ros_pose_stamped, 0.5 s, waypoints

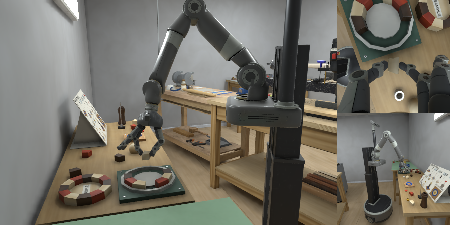R 498 203 954, 5 37 -93, 99 9 9, 26, tips 0 -27 176, 30 113 167, 0 23 178, -30 114 165. Base. Camera 156 1220 1366, 22 -95 -22, -97 -22 -2
pose: {position: {x: 0.4984, y: 0.2031, z: 0.9544}, orientation: {x: -0.656, y: -0.731, z: -0.155, w: 0.106}}
gripper: {position: 0.0265}
thumb: {thumb_x: 0.0000, thumb_y: -0.0269, thumb_z: 0.1758}
index: {index_x: 0.0303, index_y: 0.1129, index_z: 0.1668}
middle: {middle_x: 0.0000, middle_y: 0.0229, middle_z: 0.1782}
ring: {ring_x: -0.0303, ring_y: 0.1143, ring_z: 0.1647}
base: {forward: 0.0000, left: 0.0000, turn_left: 0.000}

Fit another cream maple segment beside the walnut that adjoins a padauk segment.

pose: {position: {x: 0.5181, y: 0.3148, z: 0.9792}, orientation: {x: -0.701, y: -0.688, z: -0.162, w: 0.096}}
gripper: {position: 0.0115}
thumb: {thumb_x: 0.0000, thumb_y: -0.0237, thumb_z: 0.1751}
index: {index_x: 0.0303, index_y: 0.1180, index_z: 0.1624}
middle: {middle_x: 0.0000, middle_y: 0.0187, middle_z: 0.1769}
ring: {ring_x: -0.0303, ring_y: 0.1131, ring_z: 0.1654}
base: {forward: -0.0001, left: 0.0000, turn_left: 0.000}
